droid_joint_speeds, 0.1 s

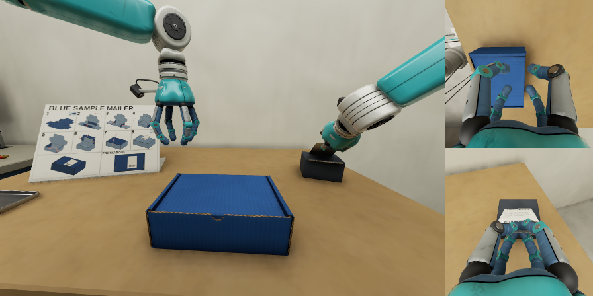R joints 105 56 -125 100 32 -57 -102, 641 -348 138, 80 -32 -51, -60 -53 -60, 0, tips 0 -5 121, 6 0 122, 0 6 122, -6 0 121. L joints 103 38 -88 79 107 -83 -80, 520 106 180, 0 1 -100, 75 66 1, 43, tips 0 28 123, 28 0 123, 0 -28 123, -28 0 123. Torso joints 403. Base. Head 0 14. Camera 171 0 245, 97 0 -25, 0 -100 0

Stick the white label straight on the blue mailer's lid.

[0.19, 0.09, 0.02, 0.03, 0.21, 0.04, -0.22, 1.00, 0.000, 0.000, 0.000, 0.000, 0.000, 0.000, 0.000, -0.009, 0.001, 0.000, 0.000, 0.000, 0.00, -0.01, 0.00, -0.02, 0.00, 0.00, -0.01, 0.66, 0.000, 0.000, 0.000, 0.000, 0.000, 0.000, 0.000, 0.000, 0.000, 0.000, 0.000, 0.000, 0.000, 0.000, 0.000, 0.00, 0.00, 0.00]
